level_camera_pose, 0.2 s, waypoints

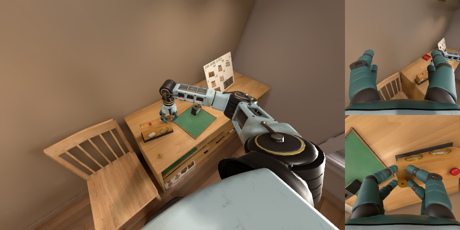R -21 541 447, -1 100 1, -98 -1 -20, 16, tips 18 -17 131, 19 16 131, -19 19 131, -19 -19 131. L -375 111 132, 7 14 99, 100 1 -7, 112, tips 19 66 131, 19 -66 131, -19 -66 131, -19 66 131. Base. Head -33 48. Camera 672, 0 75 66, 100 0 0
R495635362499600501402499480016t500500500i500500500m500500500r500500500 L406528283507514599600501493112t500500500i500500500m500500500r500500500 B500500500 E500500

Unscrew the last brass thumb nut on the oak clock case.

R495635362499600500403499475010t500502500i500498500m500501500r500499500
